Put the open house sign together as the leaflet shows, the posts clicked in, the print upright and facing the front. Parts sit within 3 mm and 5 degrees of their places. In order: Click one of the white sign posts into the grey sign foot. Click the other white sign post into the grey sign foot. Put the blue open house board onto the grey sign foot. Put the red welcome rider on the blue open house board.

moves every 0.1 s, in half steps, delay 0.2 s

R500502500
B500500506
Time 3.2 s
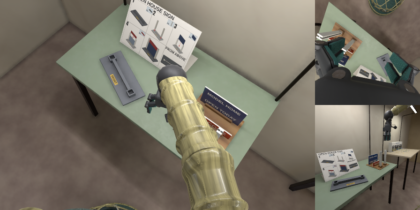C565 R517717341500600500405500530112e531605235

B500500520
R496502502 B500500538
B500500551
R495502503 B500500558
B500500559
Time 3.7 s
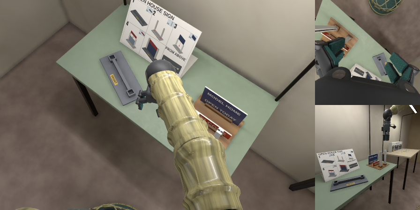C565 R506717347500600500403500523112e529605241

B500500550
B500500536
R501502498 B500500518
R503502497
hold
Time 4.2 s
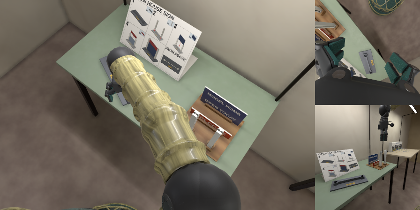C565 R481717356501600500400501506112e522605257

R502502500
hold
hold
hold
R522506499500490500495
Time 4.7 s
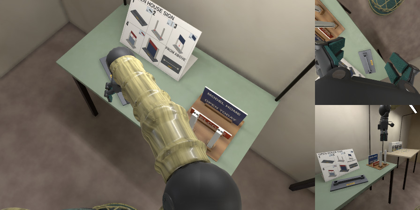C565 R481717356500600500400500505112e522605257

R549512498500480500487
R574516498500472500500
R586518497500468500490
R588518497500466500500
R590518496500464500491e594532487
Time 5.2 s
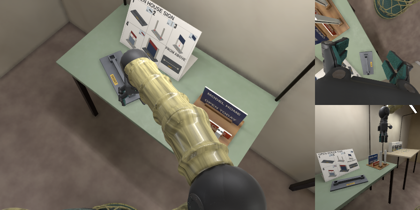C565 R493719356500600500401500488096e531607257

R590518498500464500500e593536485
R590518498501464498492e587536484
R590518498501464498500
R588516497500464498492e584544481
R590518498500464498500e594558481
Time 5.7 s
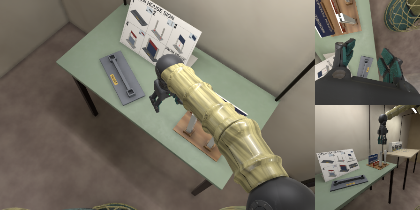C565 R518724355500600500411500455073e557616254

R593520499500464498492e600568479
R588524497500466498500e592568479
R580530497500468498500e580566482
R555538498500476498500
R533544500500486498500
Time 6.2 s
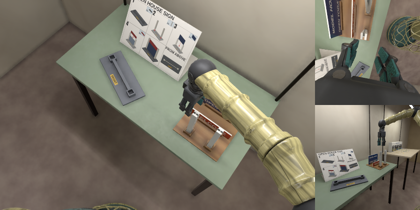C565 R542730354499600500431500428056e583633249

R515534500500494498500
R502520500502498500497
R498514499
R500514498
hold
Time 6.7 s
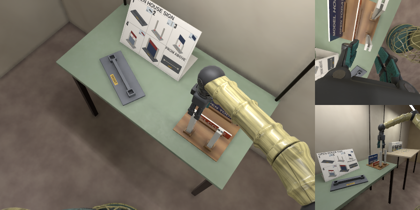C565 R549738354500600500438500421053e592641249

hold
R498500500
hold
hold
hold
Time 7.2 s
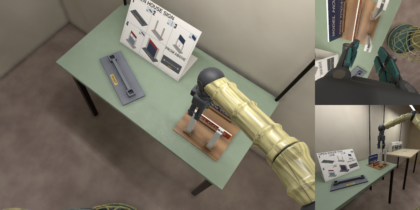C565 R549739354500600500438500421053e592641249

hold
hold
R498502500
R496504501
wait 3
R498522499
R494544500500500500494e506508515
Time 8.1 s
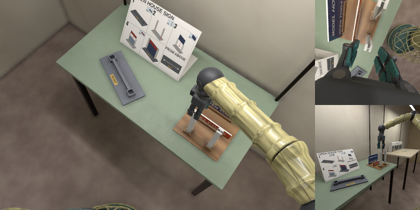C565 R549740354500600500438500421053e591641249

R494558500e506512523
R496560499500500500486e504512524
R498560499e503512522
R498556500e503512522
R500542500e503508514
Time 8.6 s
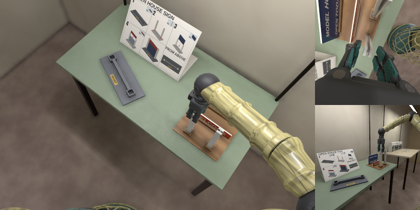C565 R548751354500600500438500421038e592643254

R500526498e502506508
R498512499
hold
R500502500
R500502500500500500461
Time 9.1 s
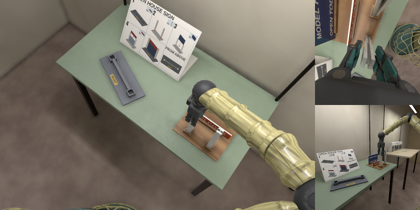C565 R548760354500600500438500421039e593645258

hold
hold
hold
R498498499
R500476498
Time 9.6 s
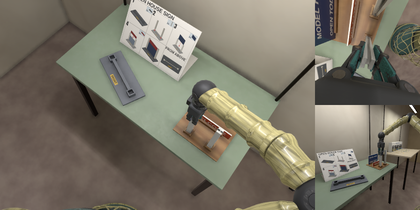C565 R548760354500600500438500421023e593645258

R498448500
R491426506e490480476
R481420515e483478488
R460436539500504498500e464470521
R439462561500508498500
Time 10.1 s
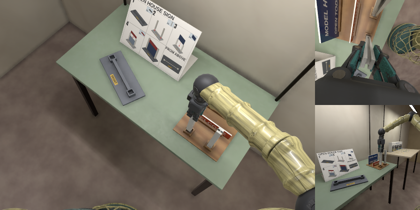C565 R547750355500600500438500421023e592643254

R426484574500508500500
R422494577500508502500
R426498574500510502500e440488581
R424500577502510501500e437492580
R422502577502510501500e433494579
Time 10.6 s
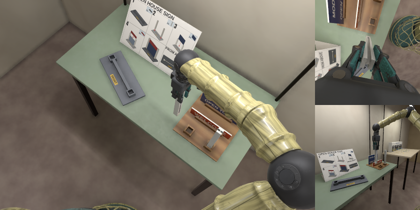C565 R529740373500600499433500426023e577635270

R422500577502508500500e432498575
R421500578502508500500
R422500577502510501500
R426500576502510501500
R428500576500510500500
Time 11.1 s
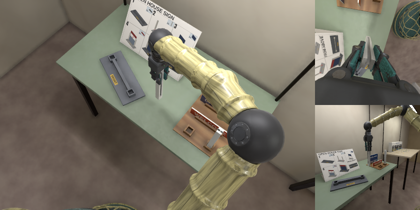C565 R508740394500600499426500432023e558634293

R424500577500508500500e432520567
R424500577502508501500
R426500574502508501500
R426500574502510500500
R424500577502510500500
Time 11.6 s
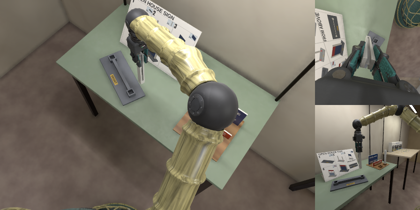C565 R489739413500600499421499438023e538639312

R424500577502508500500
R426500576502508500500e427546555
R426500576502510501500e425554556
R426502576502510501500e420560553
R426504576502510500500
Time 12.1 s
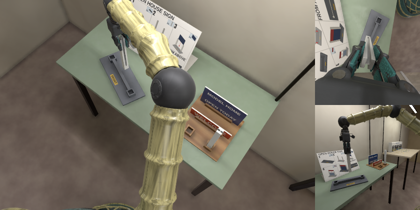C565 R466739436500600499416500446023e516650328

R431512571502508500500
R439526563502506500500
R460540545502506500500
R479548524
R494536510
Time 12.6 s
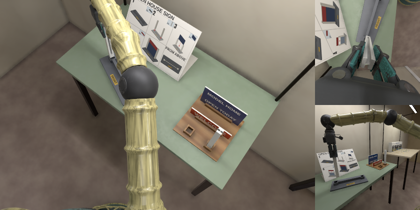C565 R447742455500600499412499452023e493670343

R500522502
R500514500
R500510500
R504506499
hold
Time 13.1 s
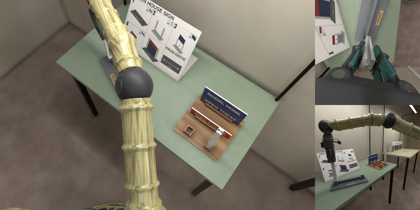C565 R445750457500600500412500453023e489677346

hold
hold
hold
R503504505
R509508510
R507508511502502500500
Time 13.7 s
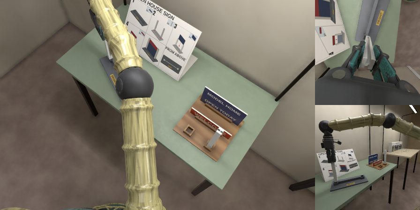C565 R446750457500600500412500453023e489677346

R504504507
R502500501
hold
hold
hold
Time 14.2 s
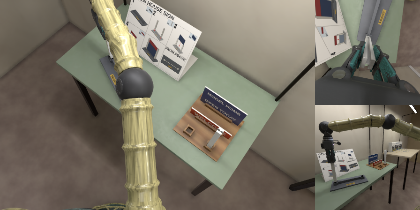C565 R447752459500600501411500454023e489679347

hold
R498506499
R498510499
R498512499
R500512500
R500512500
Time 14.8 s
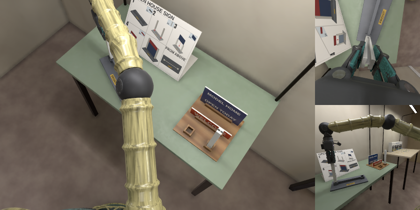C565 R447753459500600501411500454023e489679347

R500512500
R500512500
R500512500
R500512500
R500512500
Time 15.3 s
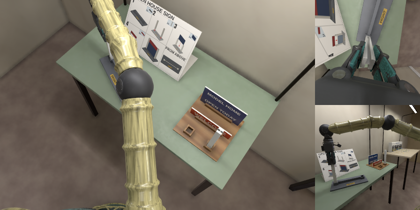C565 R447756459500600500411500454023e489681347

R500510498
R500510498
R500510500
R500512500
R500512500
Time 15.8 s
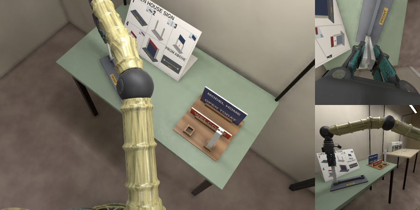C565 R447759459500600500411500454023e489681347

R500516500
R500520500
R500526500
R498530500
R500532502
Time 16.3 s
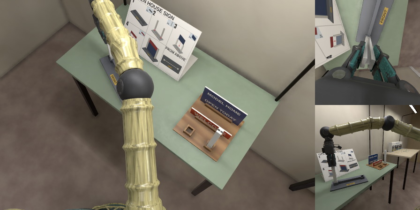C565 R447759459500600501411500454023e489682348

R500538502
R499506502
hold
hold
hold
hold
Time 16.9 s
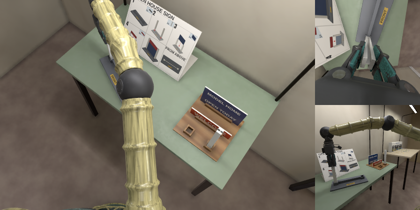C565 R447760459500600500411500454023e489681347

hold
R500502502500498500500
R500500502
R499498502
hold
hold
R500502500500500500500
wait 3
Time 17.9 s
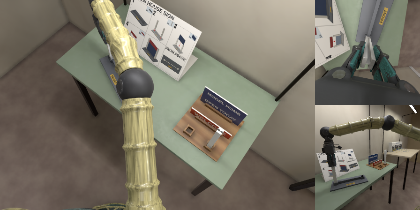C565 R447760459500600500411500454023e489681347

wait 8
R500502500500500500530
hold
hold
hold
R500498498
R500474500
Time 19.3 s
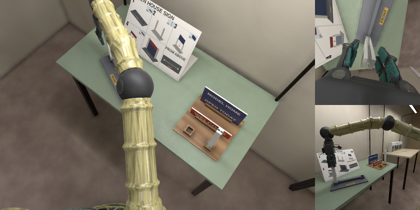C565 R447760459500600500411500454054e489681347

R500446500500498500500
R503420495
R511406487
R534424465500496500500
R559452440500494500500
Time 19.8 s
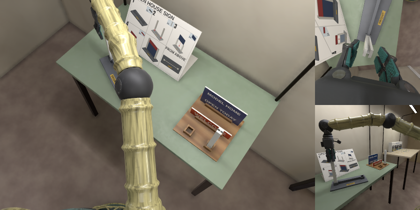C565 R448746458500600501412500453054e489677346

R574476426498494500500e590408447
R578492423498492500500e593420444
R576500423498492500500e589430443
R576500423498492500500e582440442
R579498420498492500500e581446438
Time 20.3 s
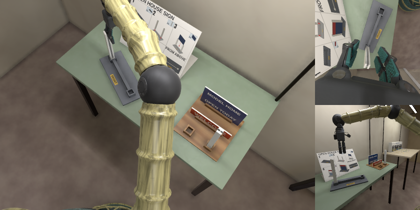C565 R465736441500600501415500448054e507654333

R579500420498492499500e580452439
R578500423500492498500e577458437
R576500423498492500500
R577500421498492500500
R578500423498494499500
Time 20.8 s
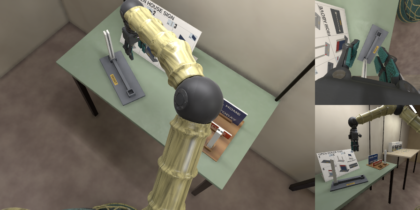C565 R487736420500600501419501442054e530640316

R578500423498492499500
R576500425498492500500e575484430
R579500422498492500500e577488427
R578500423498494499500e570490425
R578500423500492498500
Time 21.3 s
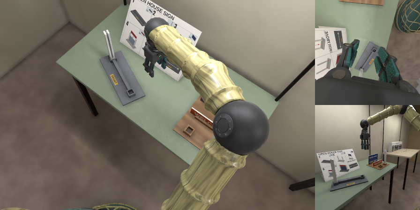C565 R508735398499600501423500436054e550633297

R576500423500492498500
R578500423498492499500
R580500424498494499500
R579500422498494499500e567514413
R578498423498492499500
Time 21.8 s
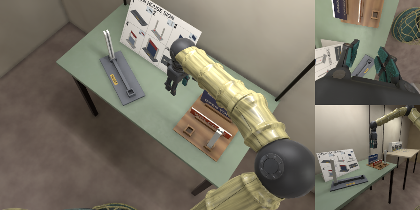C565 R529735377500600501428500430054e569632275

R578498425498492499500
R574500426498492499500e558526411
R558500442e575554430
R540500463500496498500e588588457
R532504473e592608473
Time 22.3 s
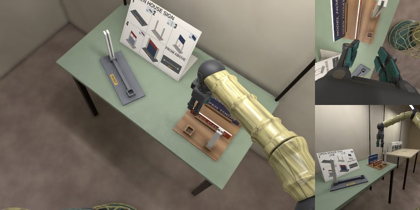C565 R550734356499600501433500425054e588638250

R529502474498498499500e581608478
R528500472498498499500e565598480
R532500469498498499500e561602479
R538504464500498498500e562620474
R545508458500496500500e557632471
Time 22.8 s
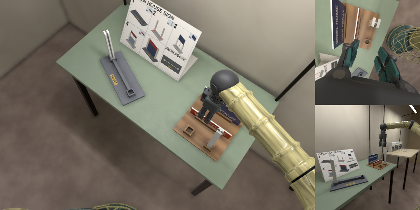C565 R559734348500600501436500424054e611665241

R545510458498496500500e547628474
R538520462498496499500e535620483
R531534467e526612487
R520534481e515574492
R509526494498500499500e506532499
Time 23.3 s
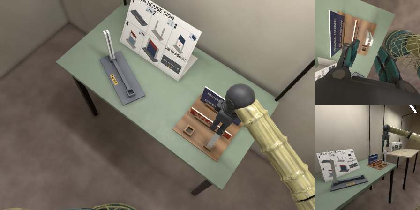C565 R569736338499600501438500421054e625700234

R502520500e502512501
R498516500e501508504
R500510500
hold
hold
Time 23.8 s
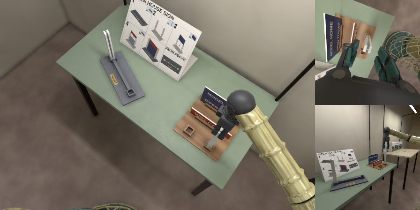C565 R571743336500600500439500421054e628713233

hold
R498526500500500500497e502518501
R498554500500500500486e504534499
R498568500e504540499
R498566500500502500496
R498554499
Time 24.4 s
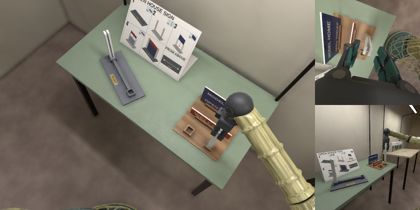C565 R571749336500600500439500421042e628717233

R498534499
R498516500
hold
hold
R500500498500500500462
